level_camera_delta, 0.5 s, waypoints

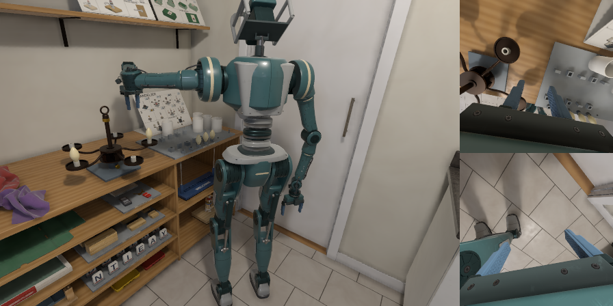R 423 939 1261, 0 100 0, 95 0 30, 110. L -525 354 1380, 0 100 0, 58 0 81, 47. Base. Camera 1421, 2 41 91, 100 -5 0

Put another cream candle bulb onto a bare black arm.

R500500500 L680564557499431500500 B500500500
